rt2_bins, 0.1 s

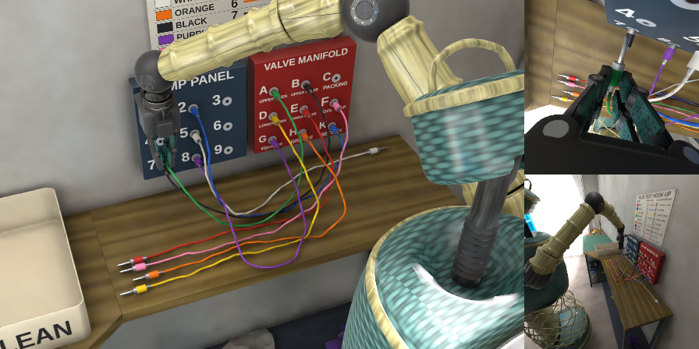R 805 143 1020, 5 -1 -100, -15 -99 0, 14. Base. Camera -369 601 2007, 65 -40 -64, -52 -86 1

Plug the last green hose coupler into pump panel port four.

0 132 125 126 128 128 127 255 128 128 128
